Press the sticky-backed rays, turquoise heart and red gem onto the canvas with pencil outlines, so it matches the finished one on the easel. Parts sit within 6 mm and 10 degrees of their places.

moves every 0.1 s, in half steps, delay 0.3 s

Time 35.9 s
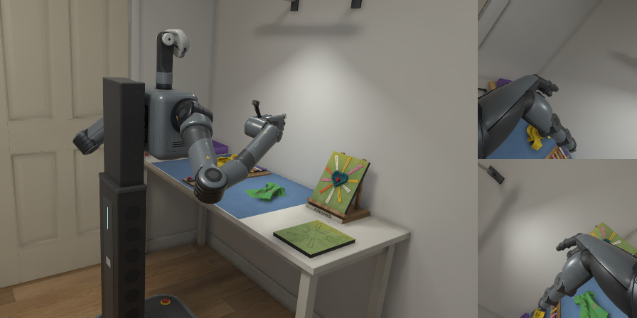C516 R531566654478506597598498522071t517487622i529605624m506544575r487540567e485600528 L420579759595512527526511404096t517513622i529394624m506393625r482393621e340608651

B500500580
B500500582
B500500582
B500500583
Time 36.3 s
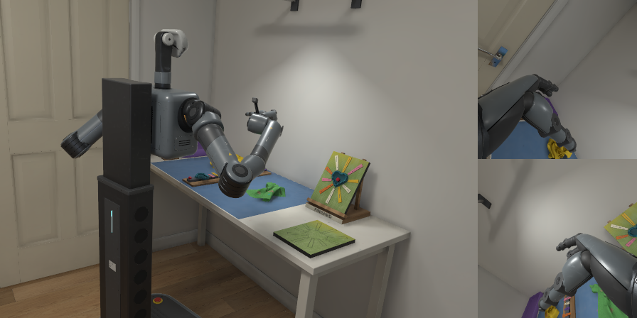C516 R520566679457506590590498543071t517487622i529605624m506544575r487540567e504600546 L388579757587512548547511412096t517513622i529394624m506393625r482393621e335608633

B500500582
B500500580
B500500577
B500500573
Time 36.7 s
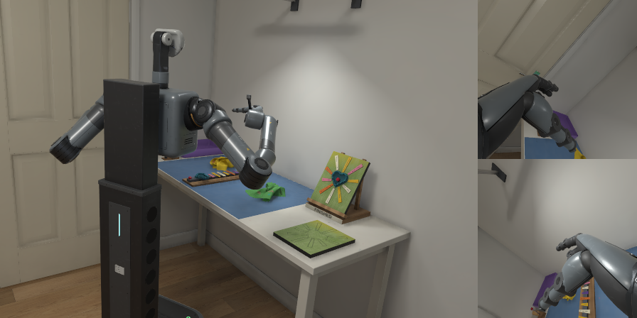C516 R503566702437506577577498563071t517487622i529605624m506544575r487540567e519600570 L356579746573512567566511426096t517513622i529394624m506393625r482393621e334608613

B500500567
B500500560
B500500553
B500500544
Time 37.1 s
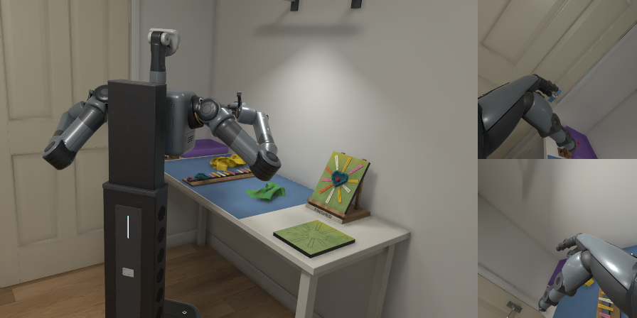C516 R483566719422506562562498579071t517487622i529605624m506544575r487540567e528600593 L330579730557512581581511442096t517513622i529394624m506393625r482393621e338608596

B500500536
R502500500 L502500502 B500500527
B500500518
R503500497 L502498502 B500500508
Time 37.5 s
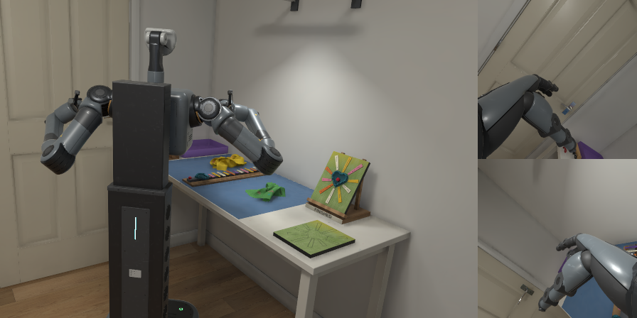C516 R468566727414506550550498586071t517487622i529605624m506544575r487540567e530600609 L315579716545512589588511454096t517513622i529394623m506393625r482393621e342608585

hold
hold
hold
hold
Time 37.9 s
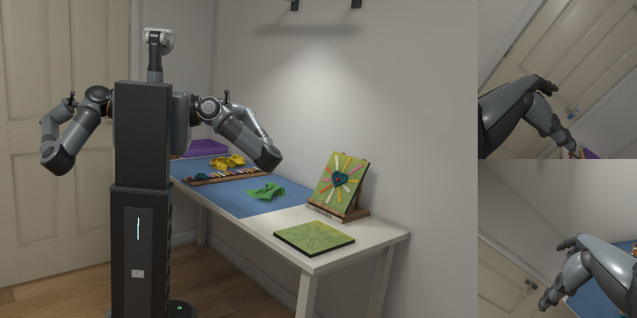C516 R465566729412506547547498588071t517487622i529605624m506544575r487540567e531600612 L313579713542512590590511457096t517513622i529394623m506393625r482393621e343608582

hold
R495506505495500495500t500504501i499491501
R491516514490502490500t500509502i499486502
R485526524485504479500t500511502i499484498
R480536531478508468500t500512500i499487492
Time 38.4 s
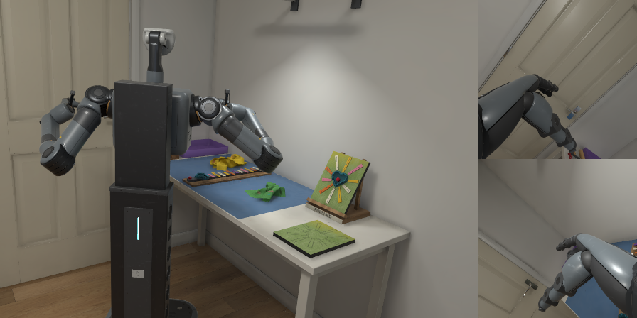C516 R465566729412506547547498588071t517487622i529605624m506544575r487540567e531600613 L313579713542512590590511457096t517513622i529394623m506393625r482393621e343608583

R479550535473514455500t500511495i499488486
R480560539469520445500t500510492i499489487
R485572542469524445500t500512485i499490492
R492584545471524453500t500511488i499490497
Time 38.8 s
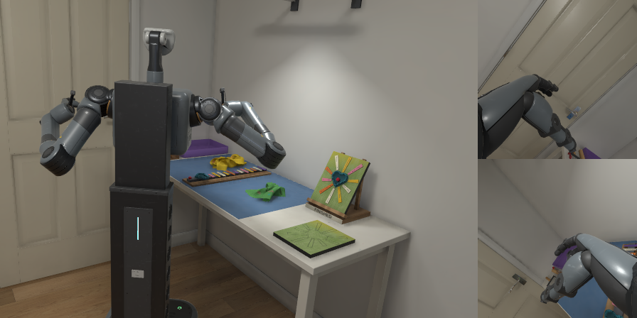C516 R461574734417528548550501586047t517501624i527584620m506544575r487540567e537595627 L313579713542512590590511457096t517513622i529394623m506393625r482393621e343608583

R500596543469524462500t500510491i499494499e488488611
R507604539469524470500t500510497i499495500e474520592
R516610533470522474500t500506499i500496500e467530571
R522612526470522474500e468532557
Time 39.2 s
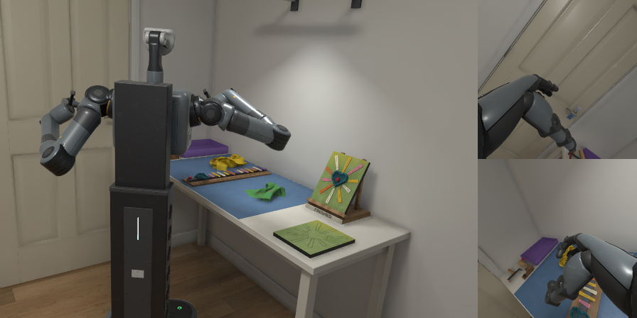C516 R459592743442565549563498577026t517515609i526571609m506544575r487540567e540585652 L313579713542512590590511457096t517513622i529394623m506393625r482393621e343608583

R531612520469522472500t500501500e467532546
R537608516470522474500t500502500e470524540
R542604515464520475500t500503500e478496548
R544596513458518477500t500500499i500499500e480476558
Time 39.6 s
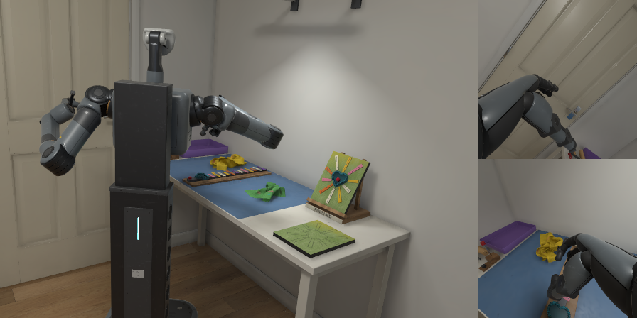C516 R463617750464585540576501566017t517522608i526567609m506544575r487540567e533591665 L313579713542512590590511457096t517513622i529394623m506393625r482393621e343608583

R543582511460516478500t500502499i500496499m500500499r500500499e480470558
R536568506465512479500t500502500i500500499m500499500r500500499e477474554
R530552504473510481500t500502500i500499499e479480544
R521538501482508486500i500502500r500500501e483484533
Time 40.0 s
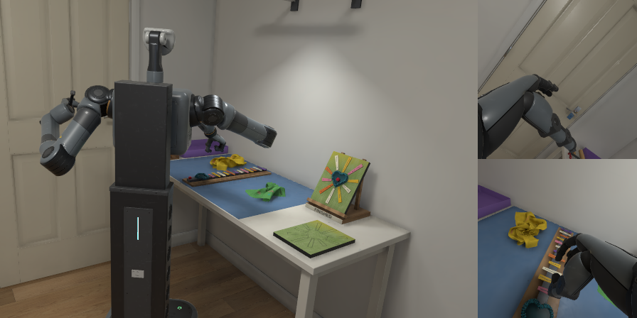C516 R473639753485597517584503554014t517524607i526566609m506544575r487540567e528589676 L313579713542512590590511457096t517513622i529394624m506393625r482393621e343608583

R513524501492504492500i500501501r500500501e488486521
R506512501497502495500m500501500e494490512
Re497494507
R500502500
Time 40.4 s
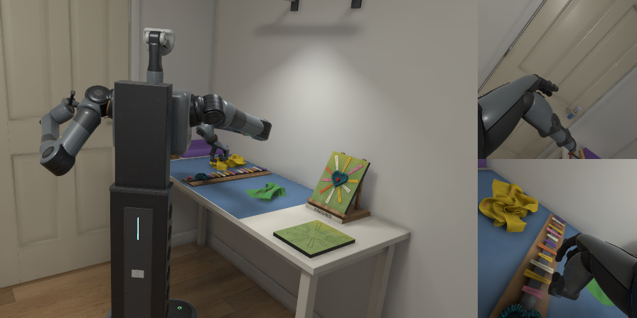C516 R479650753498600501588501548012t518526607i526565608m506543575r487540566e525585684 L313579713542512590590511457096t517513622i529394623m506393625r482393621e343608583

hold
hold
R490520502e492502508
R482540504e482504519
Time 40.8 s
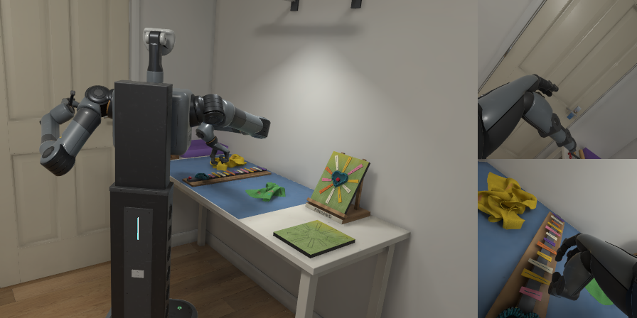C516 R479651753500600500588500547012t518526607i526566609m506544575r487540567e524584685 L313579713542512590590511457096t517513622i529394623m506393625r482393621e343608583

R480540504e479510517
R484532504500502500500e482512512
R490522502
R494512501
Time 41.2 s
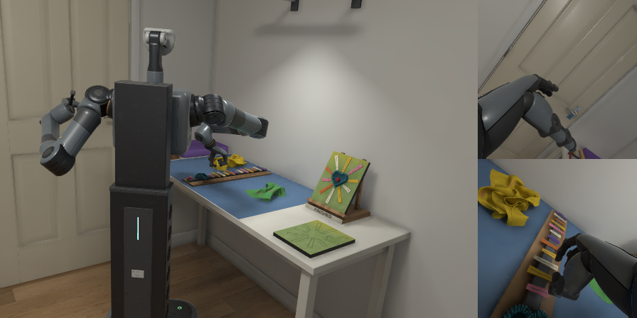C516 R476658753500600500588500547012t518526607i526566609m506544575r487540567e521585687 L313579713542512590590511457096t517513622i529394623m506393625r482393621e343608583

R498504500
hold
hold
hold
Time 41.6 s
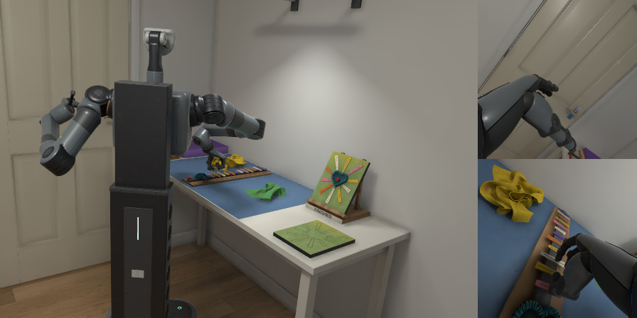C516 R475661754500600500589500546012t518526607i526566609m506544575r487540567e519587688 L313579713542512590590511457096t517513622i529394623m506393625r482393621e343608583

R500512500
R500524500500502500500
R500526498
R500520500
R500516500
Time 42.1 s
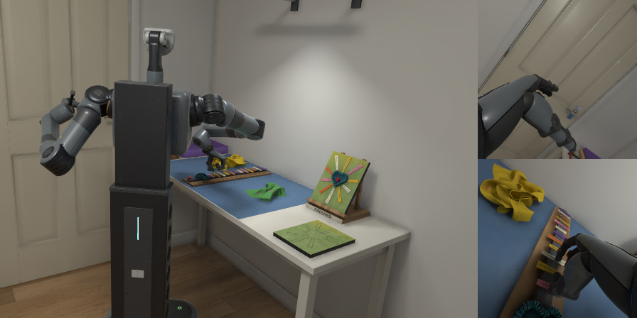C516 R475663754500600500589500546012t518526607i526566609m506544575r487540567e519588688 L313579713542512590590511457096t517513622i529394623m506393625r482393621e343608583

R500512500
R500508500
Rt500500501
hold
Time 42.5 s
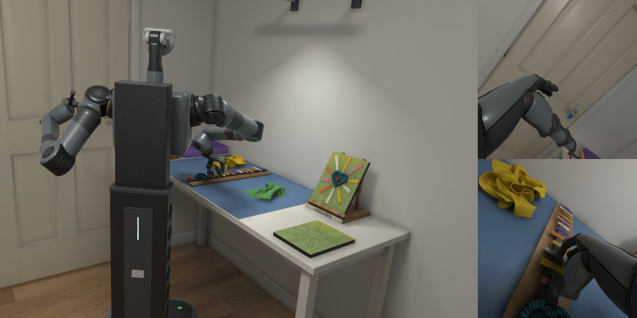C516 R475667754500600500589500546012t517527607i526566609m506544575r487540567e518589689 L313579713542512590590511457096t517513622i529394623m506393625r482393621e343608583

hold
Rt500504501i500495500
hold
Ri499495500
Ri499495500
Rt500501500i499495500
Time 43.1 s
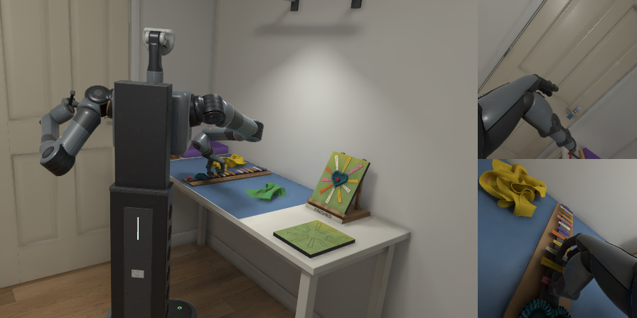C516 R474667754500600500589500546009t517529607i525564609m506544575r487540567e518589689 L313579713542512590590511457096t517513622i529394623m506393625r482393621e343608583

Rt500502500i500499499
Rt500503500i500500499
Rt500504500
Rt500504500
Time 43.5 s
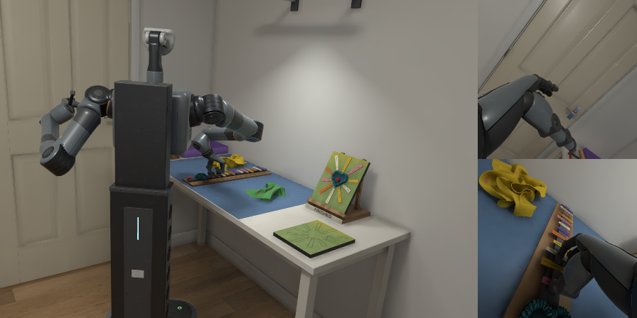C516 R475667754500600500589500545004t517531607i525559609m506544575r487540567e518589689 L313579713542512590590511457096t517513622i529394623m506393625r482393621e343608583

Rt500504500
Rt500503500
Rt500503500
Rt500500499i500498499r500500499
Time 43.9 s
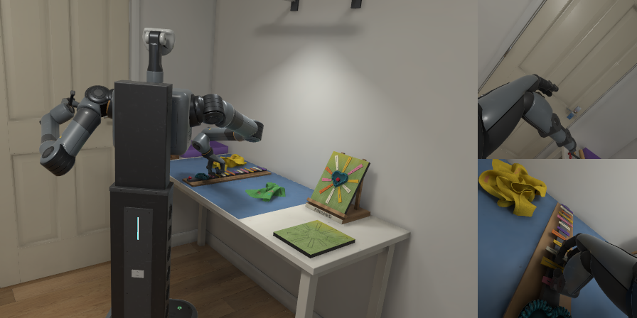C516 R475667754500600500589500545000t517535607i525560609m506544575r487540567e518590689 L313579713542512590590511457096t517513622i529394623m506393625r482393621e343608583

Rt501501498i500496498m500500497r500500498
Rr500500497
Rt501502499m500500497r500500497
R500500498t501503499i500496499m500500497r500500497
Rt500504498m500500497r500500497
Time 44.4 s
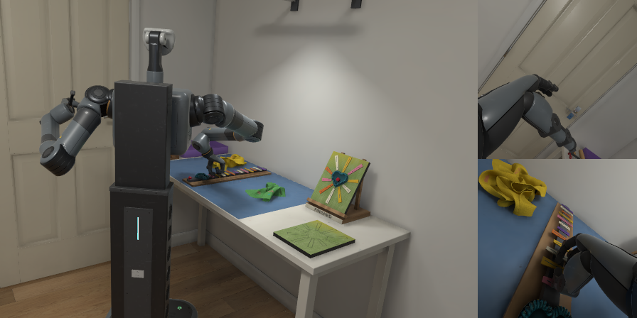C516 R475667754500600500589500545000t517536607i525560608m506544573r487540565e518590689 L313579713542512590590511457096t517513622i529394623m506393625r482393621e343608583

Rt501505498i500495498m500500497r500500497
R500498500m500500497r500500497
R500490500t501506498m500500497r500500497
R506482501500502500500m500500497
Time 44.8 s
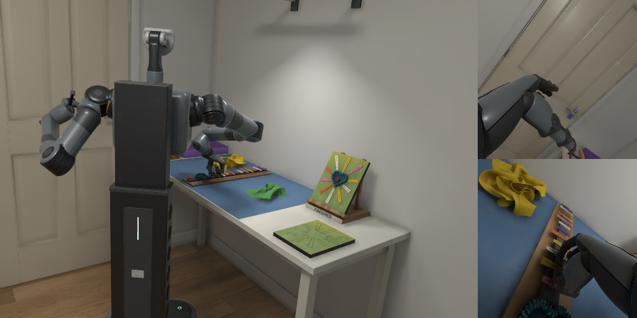C516 R475667754500600500589500546000t517536607i525559609m506544569r487540561e518589688 L313579713542512590590511457096t517513622i529394623m506393625r482393621e343608583

R515478501502506500500m500500497r500501498
R534476496504512499500
R558474493506520501500i500494497m500501498
R585472487515532501500r500501499
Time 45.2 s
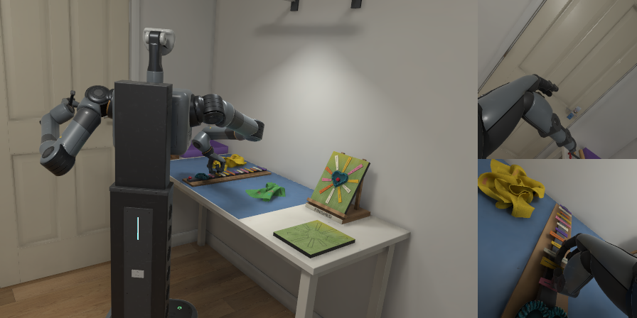C516 R476664754500600500590500544000t517536608i525559609m506544566r487541558e519588688 L313579713542512590590511457096t517513622i529394623m506393625r482393621e343608583

R604472479524540499500e552480447
R616474470536546494500
R612478462543546492500
R607482455549544489500
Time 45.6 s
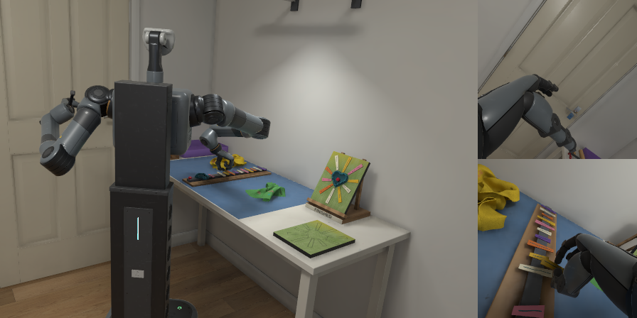C516 R493658752501599511597496523000t517536608i525559609m506545564r487542557e528584681 L313579713542512590590511457096t517513622i529394623m506393625r482393621e343608583

R602486450550542487500
R598486445550542487500
R598486435544544488500
R598488425533544493500
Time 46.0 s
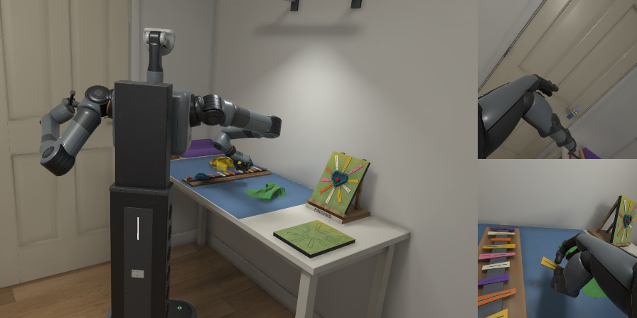C516 R517654744517590541598488487000t517536608i525559609m506545564r487542557e537578667 L313579713542512590590511457096t517513622i529394623m506393625r482393621e343608583

R596488417520544498500
R592486409509544502500
R586488401505544503500
R579490396503540503500
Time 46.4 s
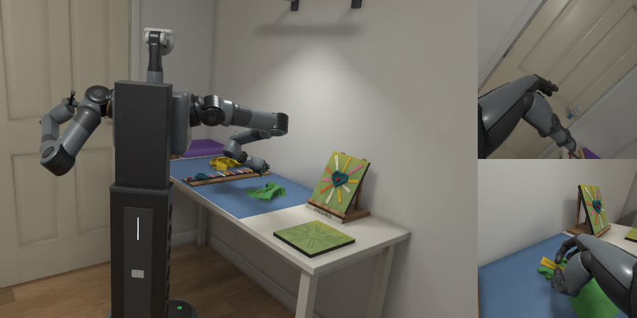C516 R539651729537576553588490453000t517536608i525559609m506545564r487542557e542572656 L313579713542512590590511457096t517513622i529394623m506393625r482393621e343608583

R572492391501536504500
R565492387498534502500
R559494382496534499500
R557496379493532497500
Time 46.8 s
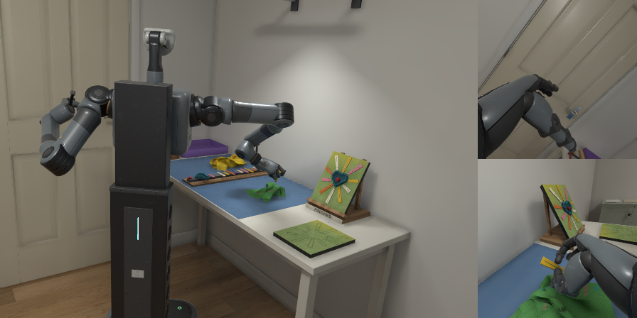C516 R557649706549576542570494429000t517536608i525559609m506545564r487542557e545559646 L313579713542512590590511457096t517513622i529394623m506393625r482393621e343608583

R552498377493528497500
R548500376491526498500
R544500375489524498500
R546502375485522507500
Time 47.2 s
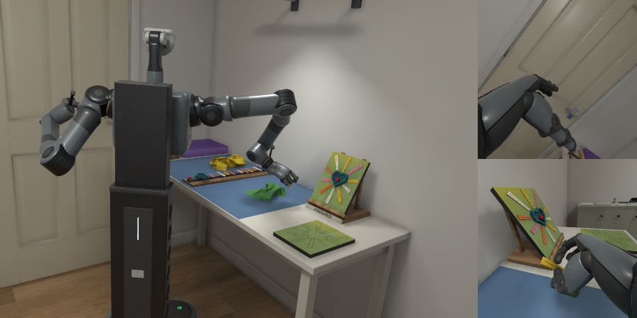C516 R570648680558577527552490415000t517536608i525559609m506545564r487542557e543546640 L313579713542512590590511457096t517513622i529394623m506393625r482393621e343608583

R547502374480518521500
R548504376480514537500
R546504379483512551500
R546506385488508556500
